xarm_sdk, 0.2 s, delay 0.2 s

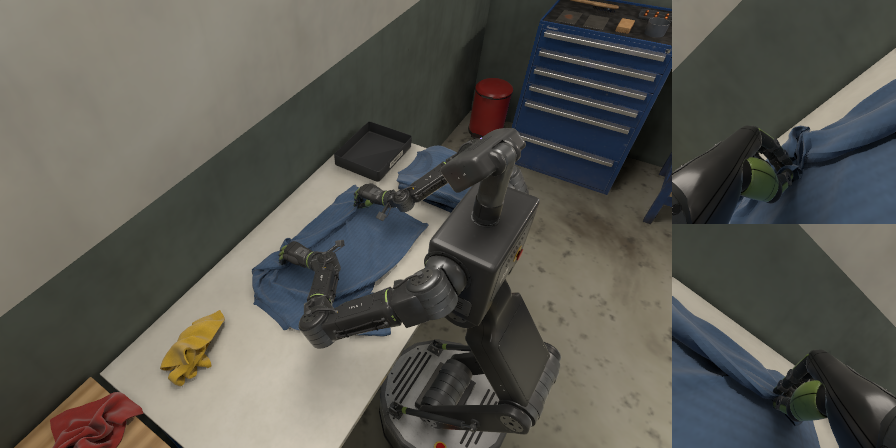R 572 -231 33, 53 0 -85, 85 -1 53, 0, tips 15 38 126, 22 51 126, 4 51 126, -13 47 122, -27 49 110. L 616 120 26, 50 0 -87, -87 0 -50, 0, tips 16 -43 121, 21 -58 124, 4 -59 124, -13 -56 122, -27 -58 110. Base. Camera -187 815 1294, 44 -53 -73, -80 -60 -6
right.set_servo_cartesian([571.6, -231.0, 33.3, 147.7, -0.1, 89.6])
right.set_gripper_position(0)
right.move_thumb(14.8, 37.8, 125.7)
right.move_index(21.8, 50.9, 125.8)
right.move_middle(4.3, 50.5, 125.9)
right.move_ring(-12.9, 47.0, 122.0)
right.move_little(-27.1, 48.9, 109.5)
left.set_servo_cartesian([615.6, 120.0, 25.7, -149.9, 0.2, -90.0])
left.set_gripper_position(4)
left.move_thumb(15.9, -42.9, 121.4)
left.move_index(20.9, -57.8, 124.5)
left.move_middle(4.2, -58.9, 124.0)
left.move_ring(-12.8, -55.5, 121.7)
left.move_little(-27.2, -57.5, 109.6)
base.move(0.0, 0.0, 0.0)

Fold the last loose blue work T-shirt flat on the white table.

right.set_servo_cartesian([571.5, -231.0, 33.4, 147.7, -0.1, 89.6])
right.move_thumb(16.9, 59.2, 118.0)
right.move_index(19.8, 38.0, 120.6)
right.move_middle(4.2, 45.7, 123.1)
right.move_ring(-12.9, 47.8, 121.9)
right.move_little(-27.0, 48.8, 109.5)
left.set_servo_cartesian([604.8, 126.6, 48.6, -149.9, -0.3, -90.5])
left.move_thumb(16.4, -48.3, 119.1)
left.move_index(20.6, -52.0, 122.4)
left.move_middle(4.2, -58.0, 123.4)
left.move_ring(-12.8, -55.1, 121.7)
left.move_little(-27.1, -57.4, 109.6)
base.move(-0.1, 0.0, 0.0)
